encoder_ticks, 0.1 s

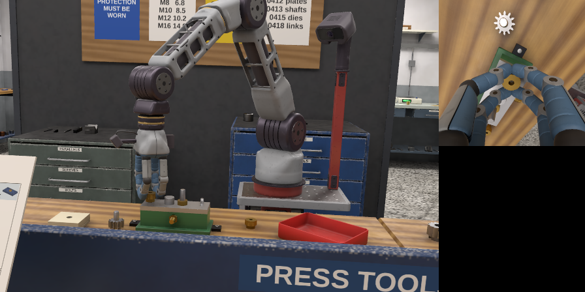R joints 34 29 98 0 52 118, 770 -316 79, 1 0 -100, -88 -48 0, 0, tips 19 -6 145, 18 7 146, -18 5 145, -18 -7 146. Torso joints 356. Camera 1750 -81 363, -98 -8 -17, -9 100 3
2434,2379,3166,2049,2643,3386,0,19,-6,145,18,7,146,-18,5,145,-18,-7,146,356

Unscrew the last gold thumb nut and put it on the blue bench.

2433,2379,3163,2045,2650,3071,0,18,6,139,18,-13,136,-18,-12,136,-18,12,136,356
